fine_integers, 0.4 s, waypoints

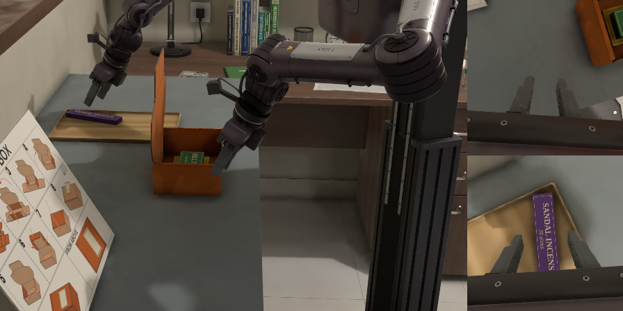R 549 -595 69, 38 -33 -87, -66 -75 0, 60. L 419 83 131, 32 -29 -90, -67 -74 0, 30. Base. Camera 887 1387 739, -33 -86 -39, -94 35 2
54904,-59455,6911,26887,-10144,7222,5980,41864,8319,13057,27188,-10519,6208,3018,0,0,0

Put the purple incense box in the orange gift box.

55352,-59886,2064,27000,-9956,7243,5980,41855,8312,13064,27181,-10517,6211,3018,8,5,0
